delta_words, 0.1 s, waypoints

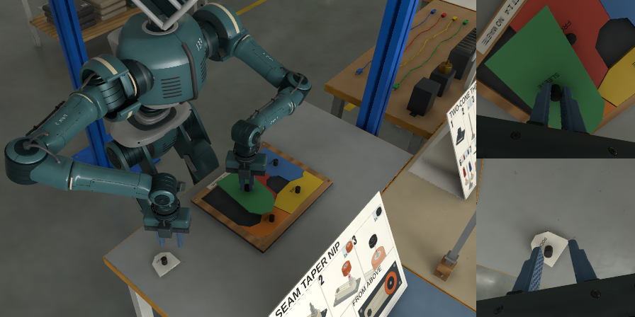R -161 1001 710, 0 100 1, 100 0 -7, 36. L 42 1001 911, 5 100 1, 98 -5 -17, 15. Base. Camera 1072, 1 70 72, 100 -2 0

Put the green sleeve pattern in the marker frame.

R left 16 down 5 near 19 ccw 1 L left 31 down 9 near 15 ccw 6 close 15 B501501500
